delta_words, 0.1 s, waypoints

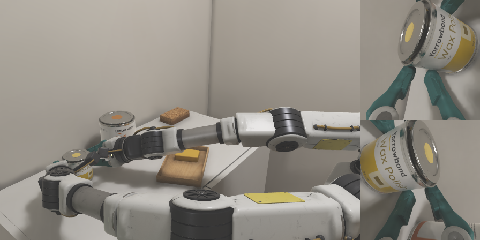R -238 433 734, -90 34 27, -28 -93 25, 15. L -301 434 658, -35 34 87, 28 93 -25, 13. Camera 483, 0 40 92, 100 0 0

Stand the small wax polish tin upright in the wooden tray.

R left 3 up 1 near 6 tipnear 1 close 3 L right 4 away 6 tipaway 0
